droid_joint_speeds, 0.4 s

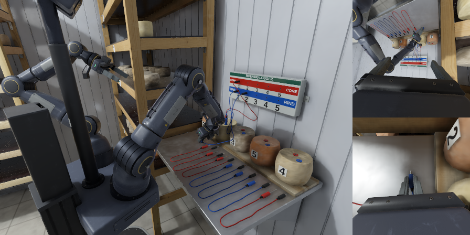R joints -7 46 -18 89 40 46 69, 555 -126 896, 15 56 -82, 97 -25 0, 12. L joints -31 -39 8 114 4 64 -17, 230 104 1292, 52 -63 -58, 77 64 0, 110. Torso joints 519. Base. Camera -213 -681 1404, 67 65 -36, 68 -73 -5

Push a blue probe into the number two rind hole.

[-0.16, -0.18, -0.08, 0.03, -0.15, 0.03, 0.08, 1.00, 0.00, 0.00, 0.00, 0.00, 0.00, 0.00, 0.00, 0.00, 0.000, 0.000, 0.000, 0.000]
